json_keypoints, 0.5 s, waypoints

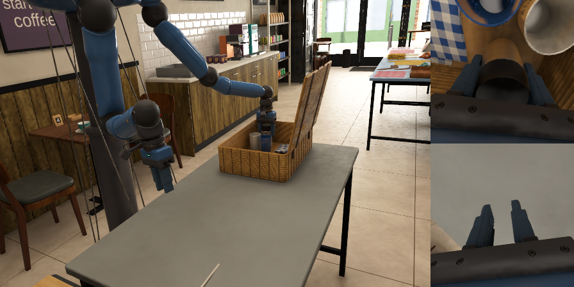R 316 -396 1011, 13 -5 -99, -85 50 -14, 29. L 511 496 872, 0 0 -100, -97 26 0, 59. Base. Camera 714 -1187 1451, -26 90 -34, 96 25 -7
{"right": {"points": [300.2, -389.7, 1129.4, 337.1, -407.8, 1014.0, 295.5, -383.2, 1007.2]}, "left": {"points": [510.8, 496.2, 991.9, 472.9, 505.9, 871.9, 548.8, 485.9, 872.0]}, "base": [0.0, 0.0, 0.000]}

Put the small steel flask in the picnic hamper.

{"right": {"points": [300.0, -389.9, 1129.4, 336.9, -407.9, 1014.0, 295.3, -383.4, 1007.2]}, "left": {"points": [510.6, 496.2, 985.5, 465.4, 508.0, 865.4, 556.2, 484.0, 865.6]}, "base": [0.0, 0.1, 0.000]}
